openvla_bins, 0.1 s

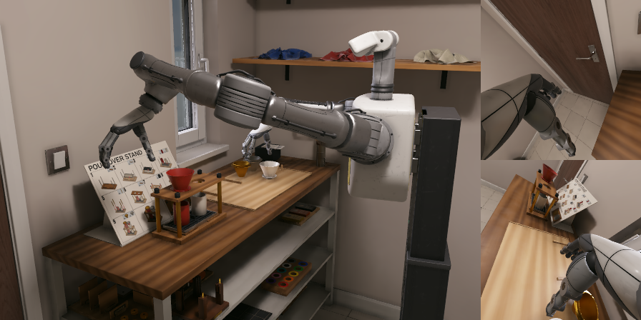R 86 -26 2088, 0 97 26, -88 13 -46, 104, tips 9 -10 133, 25 112 135, 6 112 135, -11 113 132. L -300 -2 1240, 1 96 27, 90 -13 41, 104, tips 9 10 133, 25 -112 135, 7 -113 135, -11 -113 131. Base. Camera 1564, -1 -96 -27

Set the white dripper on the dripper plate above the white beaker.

137 128 144 129 128 128 255 128 128 128 128 128 128 128 128 128 128 128 128 128 128 128 128 128 128 255 128 128 128 128 128 128 128 128 128 128 128 128 128 128 128
